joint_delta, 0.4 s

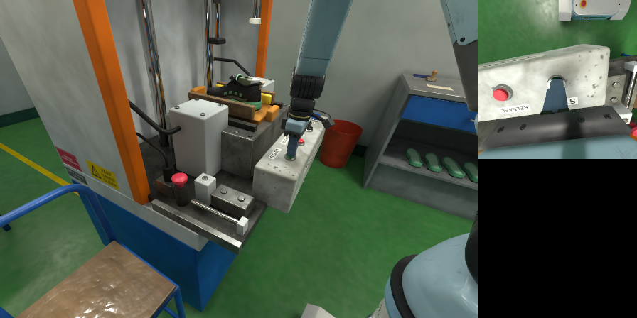R joints 12 31 -27 127 30 27 -73, 569 -281 808, 0 0 -100, -17 99 0, 0. Camera 346 310 1173, 50 -67 -55, -78 -62 5

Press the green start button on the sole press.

R494493493500492507506500
